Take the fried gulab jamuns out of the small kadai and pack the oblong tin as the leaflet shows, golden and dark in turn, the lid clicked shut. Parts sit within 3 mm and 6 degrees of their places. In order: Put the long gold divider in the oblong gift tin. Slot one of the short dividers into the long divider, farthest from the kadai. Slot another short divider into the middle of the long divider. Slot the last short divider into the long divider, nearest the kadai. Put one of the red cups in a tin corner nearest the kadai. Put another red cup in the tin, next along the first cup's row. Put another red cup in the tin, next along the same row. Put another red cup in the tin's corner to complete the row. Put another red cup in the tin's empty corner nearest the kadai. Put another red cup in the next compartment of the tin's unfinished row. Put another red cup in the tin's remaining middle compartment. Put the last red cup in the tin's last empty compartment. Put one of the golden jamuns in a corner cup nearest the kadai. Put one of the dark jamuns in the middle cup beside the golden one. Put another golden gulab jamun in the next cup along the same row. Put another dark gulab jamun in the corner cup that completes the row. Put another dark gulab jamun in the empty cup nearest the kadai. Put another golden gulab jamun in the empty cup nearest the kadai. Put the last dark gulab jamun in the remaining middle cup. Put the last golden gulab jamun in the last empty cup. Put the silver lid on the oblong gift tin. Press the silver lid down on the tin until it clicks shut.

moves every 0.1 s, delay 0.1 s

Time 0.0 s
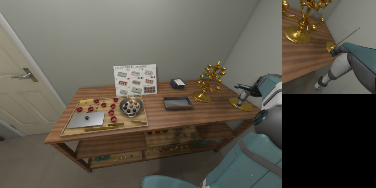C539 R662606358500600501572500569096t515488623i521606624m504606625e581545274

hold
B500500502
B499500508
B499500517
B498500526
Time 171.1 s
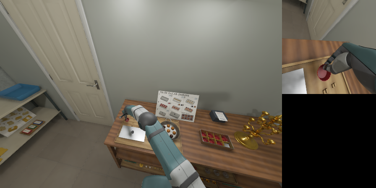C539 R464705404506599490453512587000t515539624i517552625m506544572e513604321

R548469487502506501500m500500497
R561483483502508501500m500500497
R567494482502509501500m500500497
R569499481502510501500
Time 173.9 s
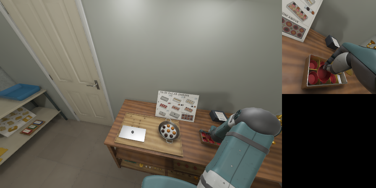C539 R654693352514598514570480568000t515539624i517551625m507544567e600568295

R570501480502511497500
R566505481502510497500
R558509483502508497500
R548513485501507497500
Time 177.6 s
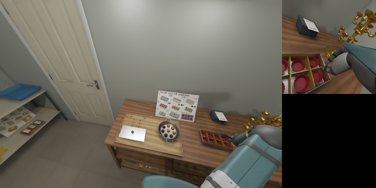C539 R692699342508598517590485542000t515536624i516558626m507543572e617583288

R485496499503523527500
R485496499502524526500
R485496499500524524500
R485496498498524523500
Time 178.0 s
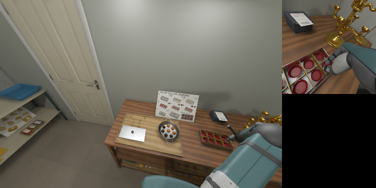C539 R684697342478594525597520511000t515536624i516558626m507544574e616580288

R485496498497523521500
R487497498496520517500
R490498499496516513500
R495499500498509507500
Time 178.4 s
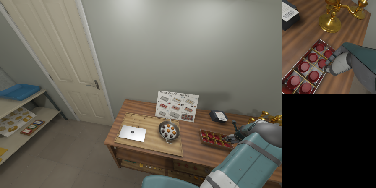C539 R677695342460586533585548478000t515536624i516558626m507544574e615581289

R498500500499503503500
hold
R500500500500500500500
R498500501500499499500t500494500i499506500
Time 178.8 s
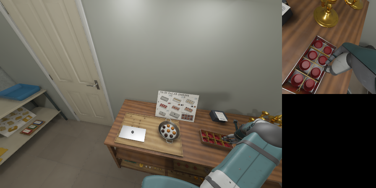C539 R676694342457584534580553470000t515536624i516558626m507544574e616582290

R486500504501494498500t500485500i499514500
R471500509501488496500
R457499514502482494500
R448499517502477492500
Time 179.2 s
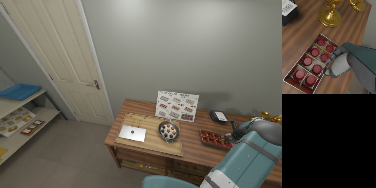C539 R670695343457585531584550478016t515525624i515569626m507544574e613578291

R440499520502473491500t500499500
R434499522502471491500
R431499523502470490500
R430499524503469490500
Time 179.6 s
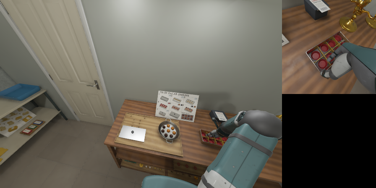C539 R646695350459590518591539513021t515521624i515572626m507544574e601569295

R429499524503469489500
R428500524503468489500
R428500524503468489500
R429500524504468489500
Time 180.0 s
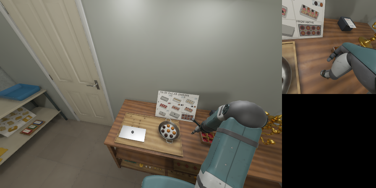C539 R618694359469595505581523554021t515521624i515572626m507544574e587563300

R434502521504471490500
R441504519504474491500
R452506516503480493500
R464507512503485495500
